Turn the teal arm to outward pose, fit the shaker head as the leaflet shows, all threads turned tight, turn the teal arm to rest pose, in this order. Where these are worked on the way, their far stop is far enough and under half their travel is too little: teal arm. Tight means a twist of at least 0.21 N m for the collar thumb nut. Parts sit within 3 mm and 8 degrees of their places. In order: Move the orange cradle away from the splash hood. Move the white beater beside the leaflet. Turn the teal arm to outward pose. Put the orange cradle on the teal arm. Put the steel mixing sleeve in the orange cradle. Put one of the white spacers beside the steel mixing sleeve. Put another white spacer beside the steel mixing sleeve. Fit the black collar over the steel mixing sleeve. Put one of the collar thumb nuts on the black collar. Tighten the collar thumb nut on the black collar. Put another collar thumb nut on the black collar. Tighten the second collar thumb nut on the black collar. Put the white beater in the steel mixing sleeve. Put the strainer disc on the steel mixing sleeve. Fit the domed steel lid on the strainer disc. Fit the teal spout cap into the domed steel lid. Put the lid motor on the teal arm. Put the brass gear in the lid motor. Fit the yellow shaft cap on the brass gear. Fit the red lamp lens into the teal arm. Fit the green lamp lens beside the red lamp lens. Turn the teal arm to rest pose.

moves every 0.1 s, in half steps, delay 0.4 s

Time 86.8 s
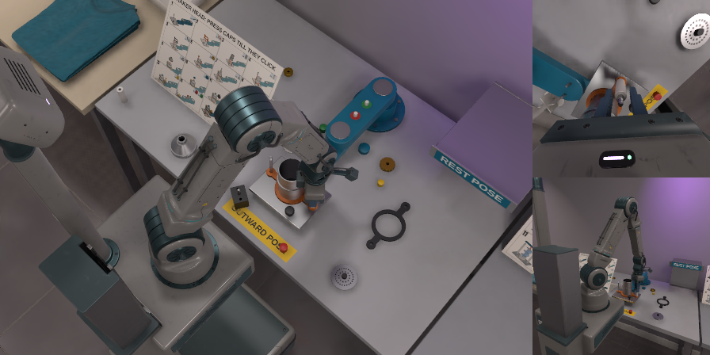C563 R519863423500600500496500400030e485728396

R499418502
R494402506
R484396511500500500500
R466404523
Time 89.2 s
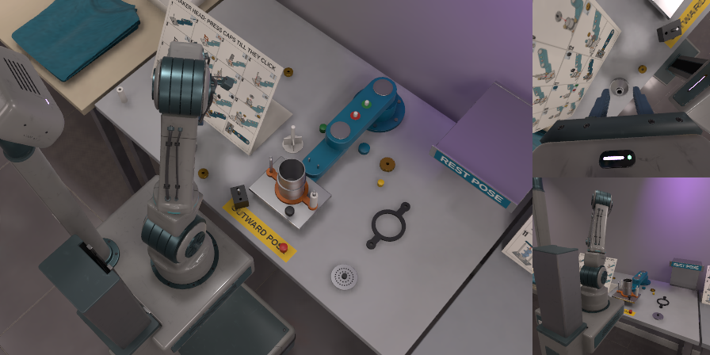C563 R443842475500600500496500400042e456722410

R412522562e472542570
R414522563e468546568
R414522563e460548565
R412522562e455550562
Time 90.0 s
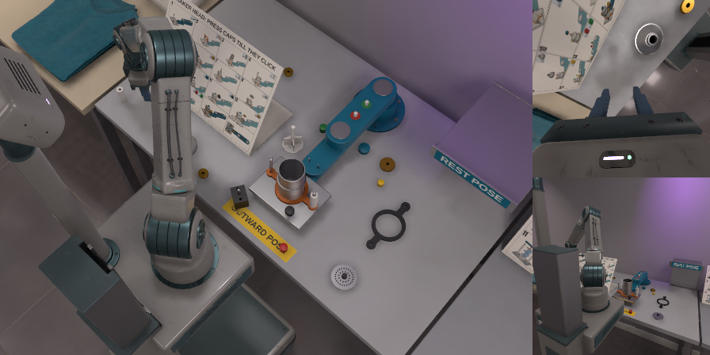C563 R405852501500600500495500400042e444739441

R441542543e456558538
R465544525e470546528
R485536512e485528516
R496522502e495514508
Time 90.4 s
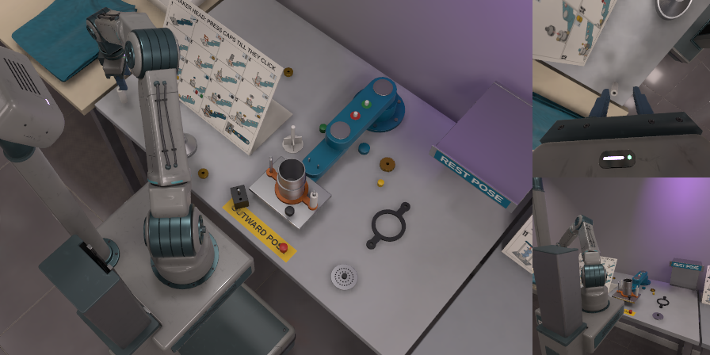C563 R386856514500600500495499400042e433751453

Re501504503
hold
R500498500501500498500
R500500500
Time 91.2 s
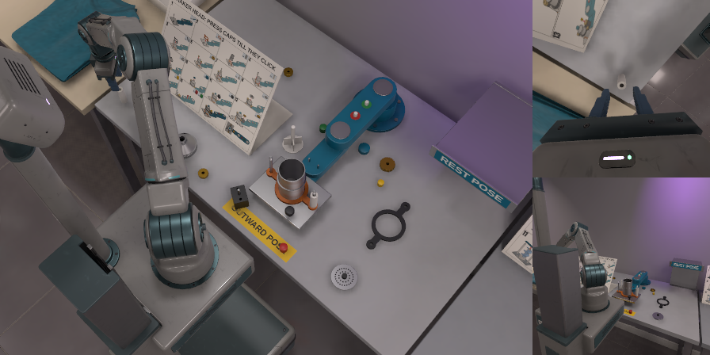C563 R379865519500600500495500400042e426762460

R499550497
R501548498
R501536498
R500520500
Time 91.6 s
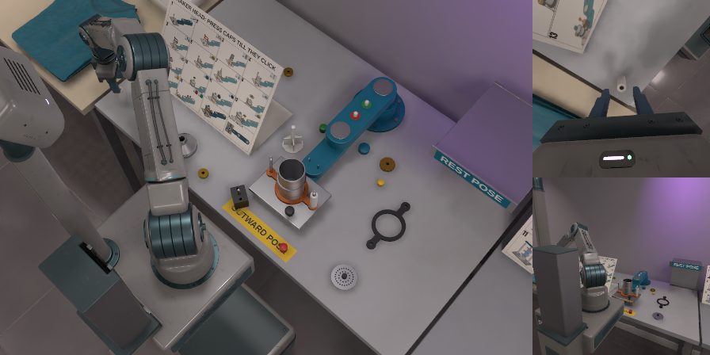C563 R379869519500600500495500400042e425763460

hold
hold
R502500501500500500460
R500500500500500500460
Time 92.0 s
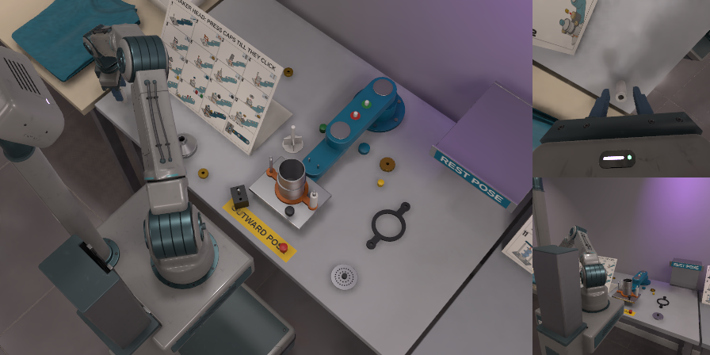C563 R379878519500600500495500400042e424768462

R500500500500500500469
hold
hold
hold
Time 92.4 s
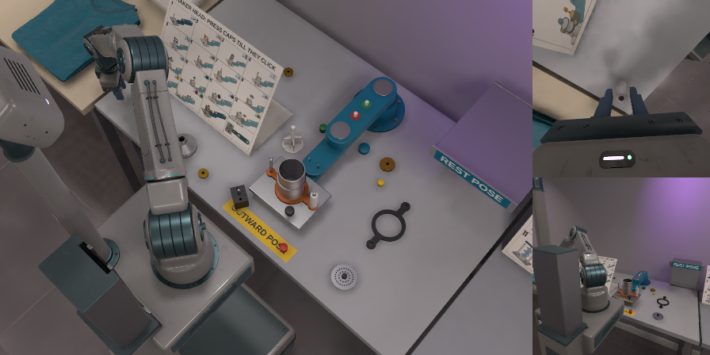C563 R379878519500600500495500400019e424769463

R501488498
R504476498
R509458494
R520448487e528460482
R546450470
R571458453
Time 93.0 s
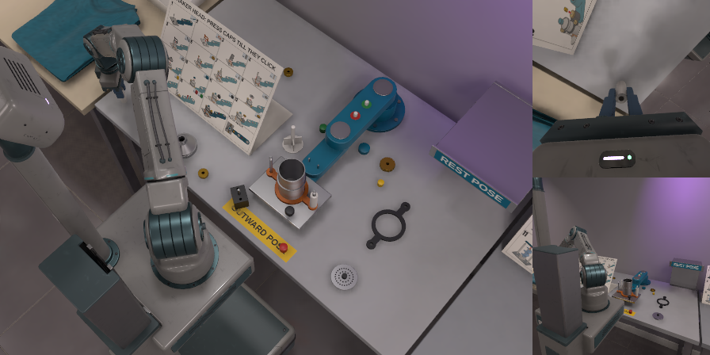C563 R379878519500600500495500400019e424768463

R584464444
R587468442
R590470442497500501500
R590470442e558448447
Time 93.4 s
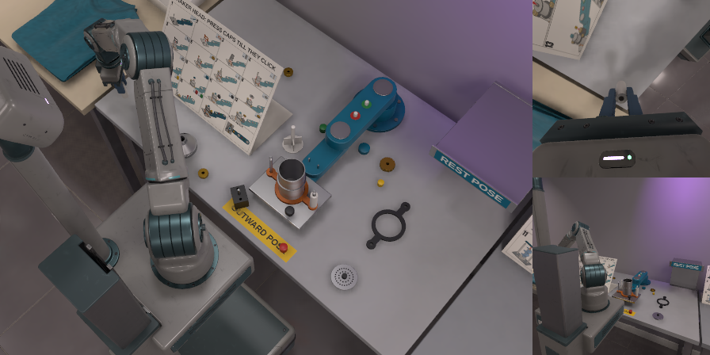C563 R384868516500600501495501400019e429759459

R588470441e555450445
R590470442e548452441
R589470443e544454436
R589470443e541460433
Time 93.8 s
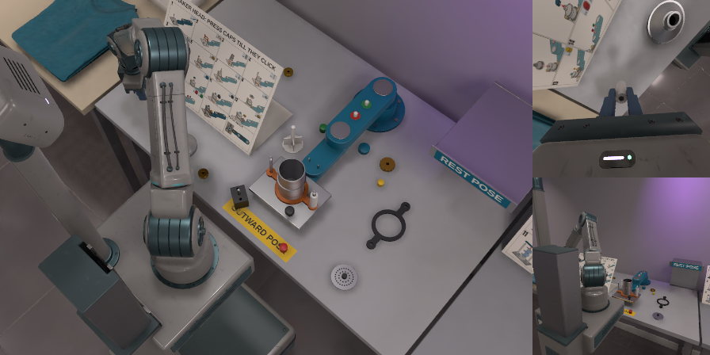C563 R400862505500600501495501400019e441745448

R587470442e536460430
R588470441
R590470442
R589470443
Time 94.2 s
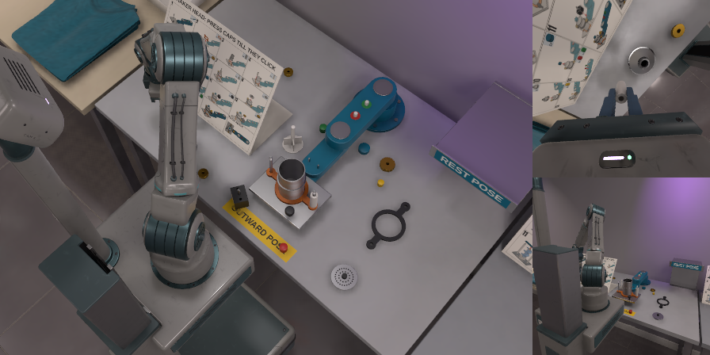C563 R423855492500600500496500400019e452735435

R587470442
R587470442
R590470442500500500500
R590472442
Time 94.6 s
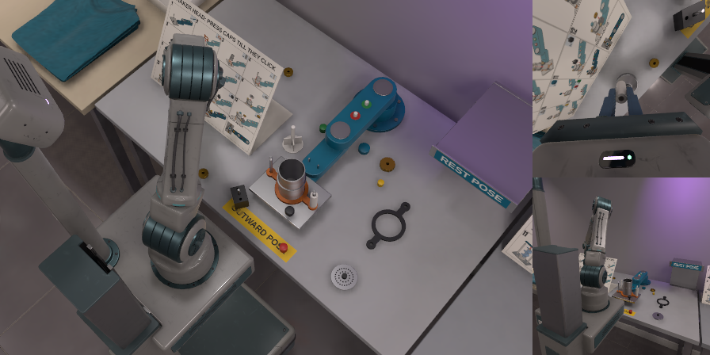C563 R442848480500600500496500400019e458727420

R587472442
R587470442
R586470444
R581476448
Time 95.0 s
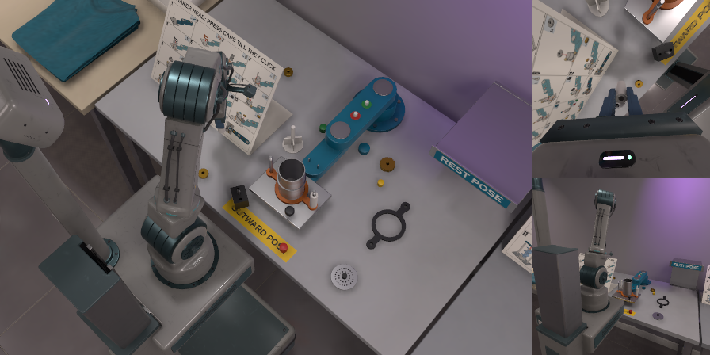C563 R462842467500600500496500400019e459721405

R565496459
R548516469
R528526482e532506502
R510526492500500500500e530506505
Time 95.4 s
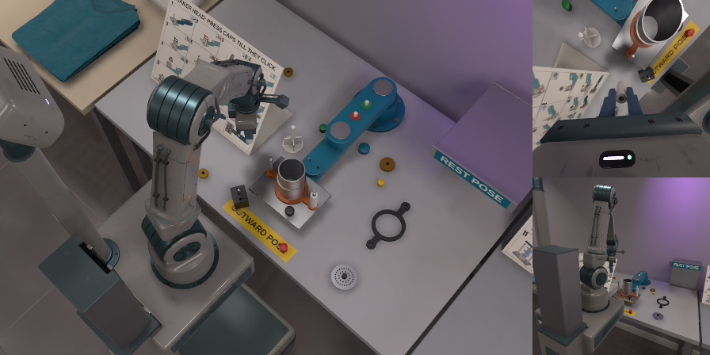C563 R481836455500600500496500400019e456718395

R501516498e516504505
hold
R500500500
hold
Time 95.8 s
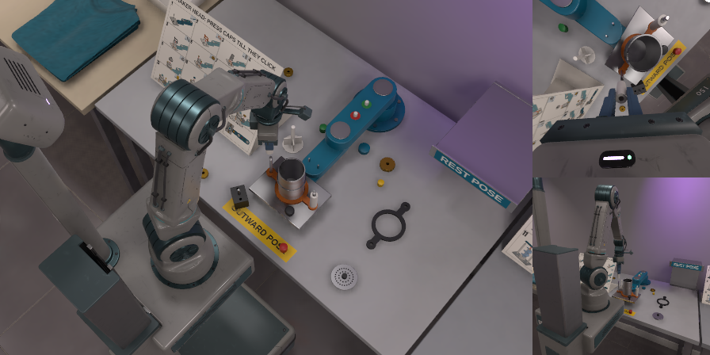C563 R492837449500600500496500400019e460718393

hold
hold
R498502499
R498504499
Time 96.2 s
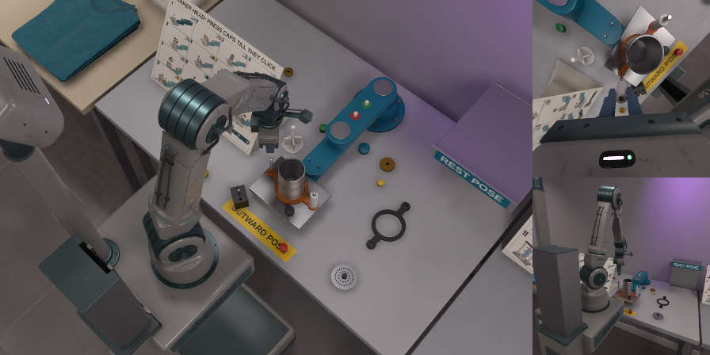C563 R492840449500600500496500400019e462719394

R498508499
R500508500
R500508500
R500508500
R500510500
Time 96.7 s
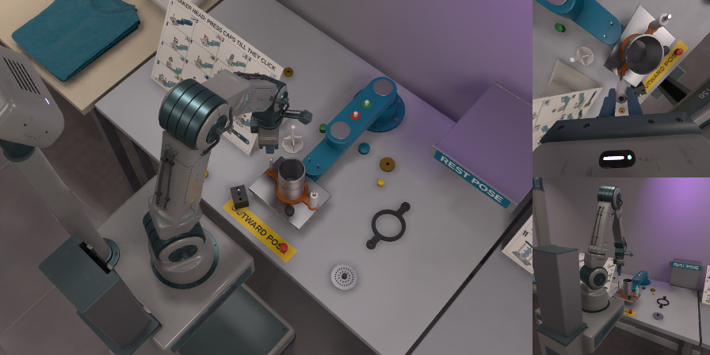C563 R492840448500600500496500400019e462719394

R500510500
R500510500
R500510500
R500508500
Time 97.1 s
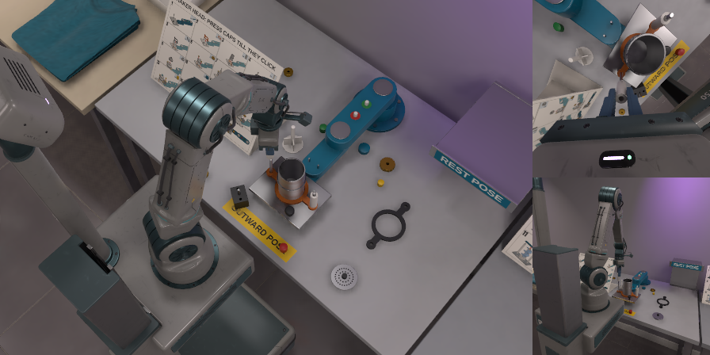C563 R492842448500600500496500400019e463719395

hold
hold
hold
R498512499
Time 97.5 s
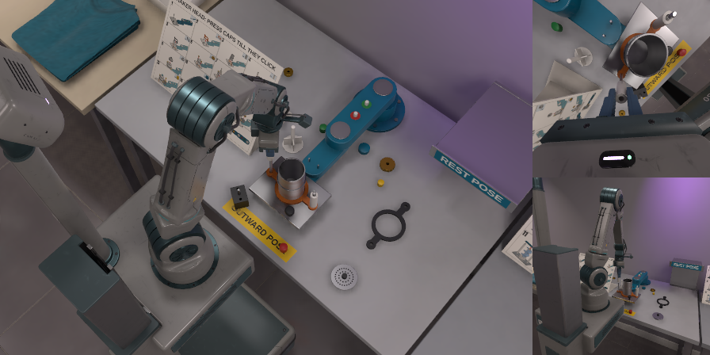C563 R492844448500600500496500400019e465720396

R498528499
R500544500
R500552500
R500554500
R500550500
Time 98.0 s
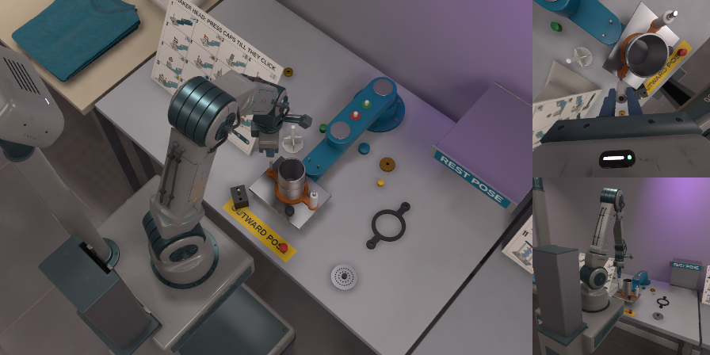C563 R492845448500600500496500400019e466720396

R500540500
R498528499
R498516499
R498510499
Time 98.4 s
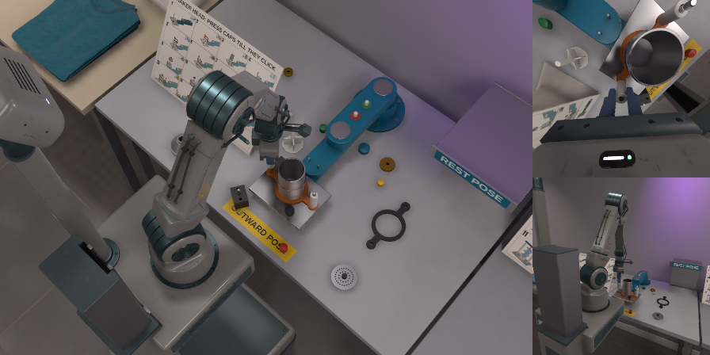C563 R492854448500600500496500400019e473724402

R498506499
hold
hold
R498500499499500502511
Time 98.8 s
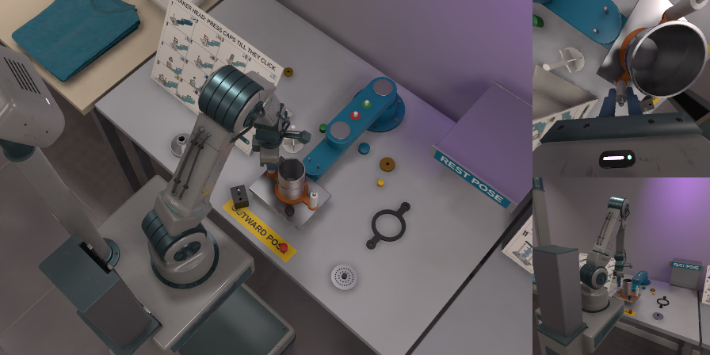C563 R492863448500600501495501400019e477727407

hold
hold
hold
R502498501
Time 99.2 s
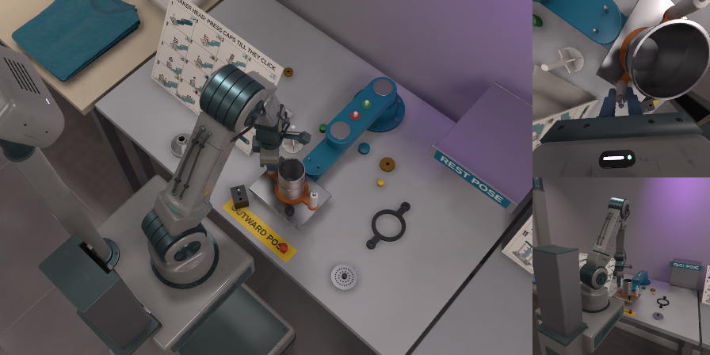C563 R492863448500600501496501400019e478728408

R502482501
R500462500
R501436498
R504414498
R510402495500496500500
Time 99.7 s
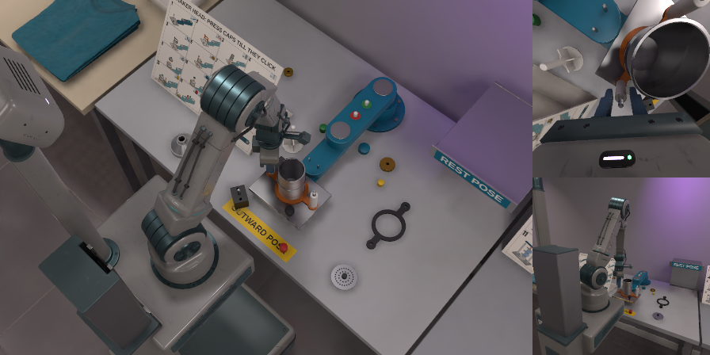C563 R492863448500600500496500400030e478728408

R523402491500492500500
R544422481500486500500
R563450472500480500500
R580486464499476502500
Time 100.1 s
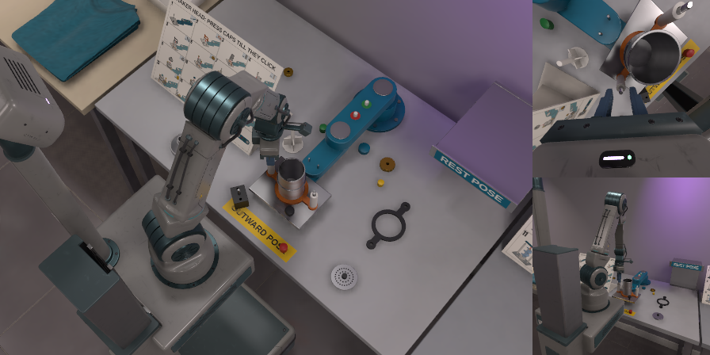C563 R492850448500600500496500400030e470722399

R588516459499474502540
R589538458500472500540e574522493
R588548459500472500540e580528490
R585552460500474500540e580532490
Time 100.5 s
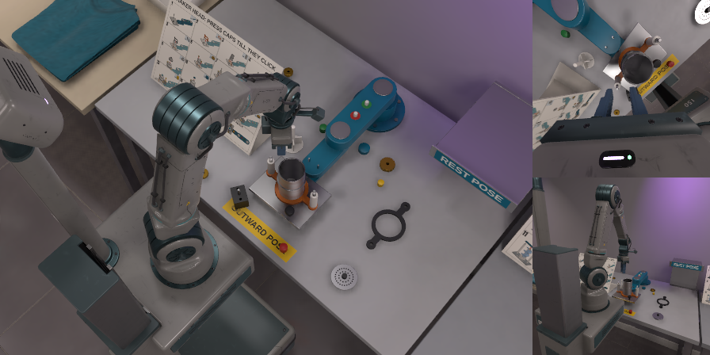C563 R501834444500600500506500400030e460718391

R584552462499474497532e578534491
R583552461499474497500
R583552461500474500500
R584552462500474500500
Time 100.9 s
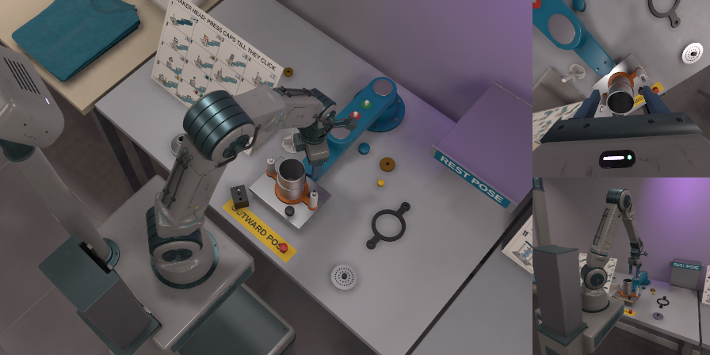C563 R520840436499600500526500403078e475722389

R584552462501474498500
R584552462501474498500
R584552462498474499500
R583552461498474499500
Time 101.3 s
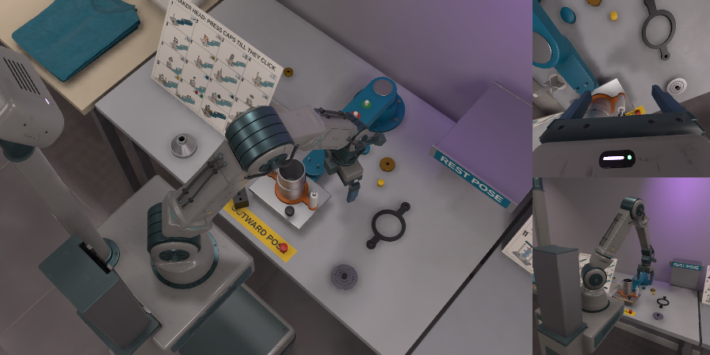C563 R538851428499600500544500410110e492731387

R578552465501474498500
R559556471501480498500
R540556483500488500500e539552487
R520546491498494499500e528538494
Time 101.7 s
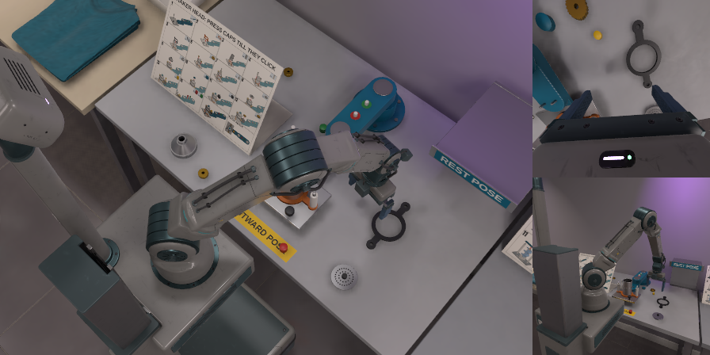C563 R557863420499600500561500421110e507743383

R508532495
R500514500
R499504502
hold
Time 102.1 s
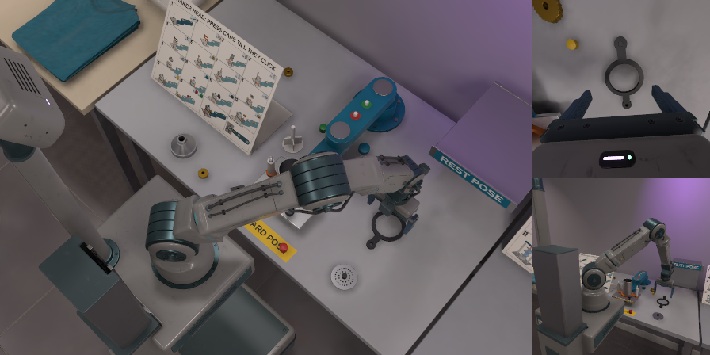C563 R570875414499600500572501431110e518755379

hold
R502512501
R501524503
R501534503
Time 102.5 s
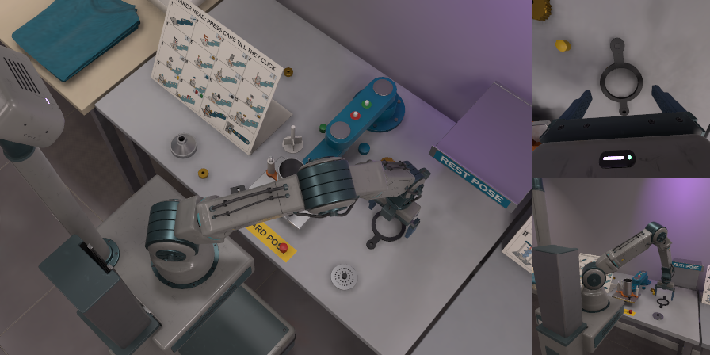C563 R571879414500600500573500431110e520758379

R501538503
R499532502
R500520500
R501510498
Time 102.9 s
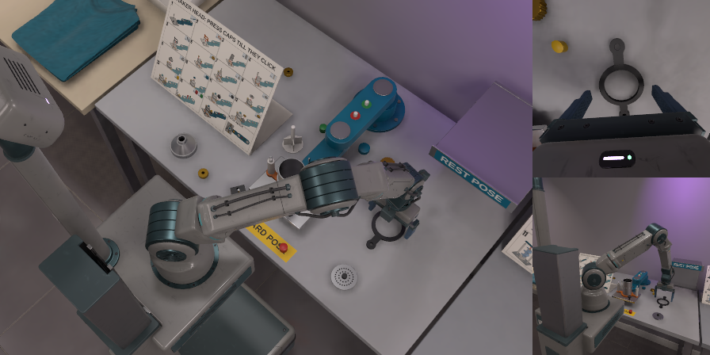C563 R571882414500600500573500431110e521760379

hold
hold
R500500500501500498460
R500500500501500498460
